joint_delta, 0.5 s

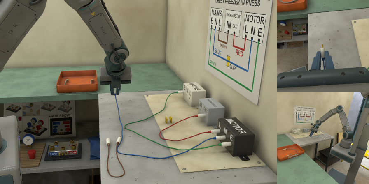R joints 29 36 50 116 10 23 -74, 529 197 83, 14 54 -83, 97 -25 0, 10. Torso joints 498. Camera 206 -810 444, 36 87 -33, 92 -39 0

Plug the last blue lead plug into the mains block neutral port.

R384457375463543423676490
